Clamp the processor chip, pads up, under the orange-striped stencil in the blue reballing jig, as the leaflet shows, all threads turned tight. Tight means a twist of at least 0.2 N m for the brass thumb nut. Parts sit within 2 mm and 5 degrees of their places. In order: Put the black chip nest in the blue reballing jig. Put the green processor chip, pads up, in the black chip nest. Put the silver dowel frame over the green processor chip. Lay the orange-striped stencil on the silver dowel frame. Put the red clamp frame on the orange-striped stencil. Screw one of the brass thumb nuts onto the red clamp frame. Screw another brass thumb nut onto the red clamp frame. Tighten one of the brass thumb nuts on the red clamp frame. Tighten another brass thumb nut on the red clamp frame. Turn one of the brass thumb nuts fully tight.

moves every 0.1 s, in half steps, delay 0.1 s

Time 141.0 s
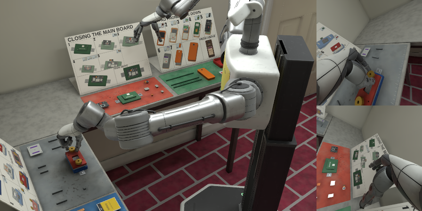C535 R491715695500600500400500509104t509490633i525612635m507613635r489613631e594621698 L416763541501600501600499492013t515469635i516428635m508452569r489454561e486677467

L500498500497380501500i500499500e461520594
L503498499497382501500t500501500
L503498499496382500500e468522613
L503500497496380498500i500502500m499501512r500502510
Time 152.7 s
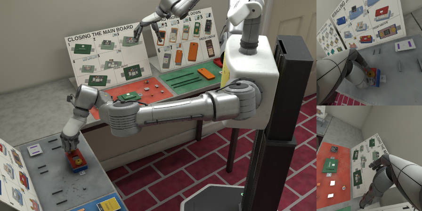C535 R491715696500600500400500509104t509490633i525612635m507613635r489613631e594621697 L416763542500600500555500583008t516467633i516432635m507453576r489457567e478687491

L503498499502618501500t501479493i502519493m500500497r500500497e533474405
L503498499502618501500t501481494i502517494m500500497r500499497
L503498499503618499500t501483495i502516495m500500497r500499497
L503498499503618499500t501485496i503514496m500500497e529476441
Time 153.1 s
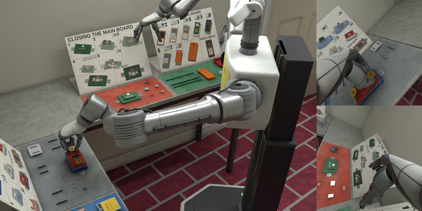C535 R491715696500600500400500509104t509490633i525612635m507613635r489613631e594621697 L416763542500600498600500505008t516466633i516431635m507453572r489456563e485681469

L501498498504612500500t500487496i502514496m500499497r500499498
L501498498504572500500t500488497i502514496
L500498500t500489497i502513496r499499499
L500498500502504501500t500489497m500499499r499499499
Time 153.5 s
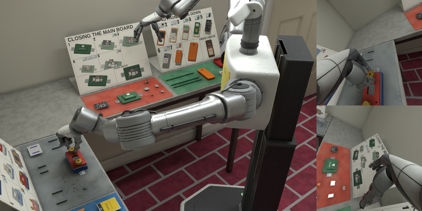C535 R491715695500600500400500509104t509490633i525612635m507613635r489613631e594621698 L416763541500600499584499446009t516466634i516430635m507452568r489455561e487675465

L501498498502500501500t500489497
Lt500488497i502512497
L503498499500492500500t500491498i501509498
L502500501500454500500t500497499i500503499e495524506
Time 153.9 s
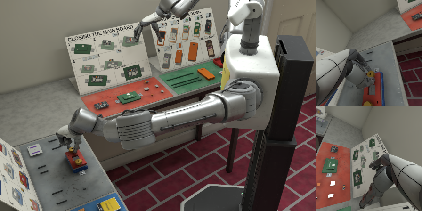C535 R491715696500600500400500509104t509490633i525612635m507613635r489613631e594621698 L416763541500600500583500444010t516467634i517431635m507451567r488454560e488675464

L502500501500410500500t500499500i500501500m500502513r501503511
L501498498502386501500t500494499i500505499m500502511r501503510e478538543
L503498499501398503500t501488497i501511497m500501506r500501505
L500498500499474502500t501484495i502516495m500500497r500499497
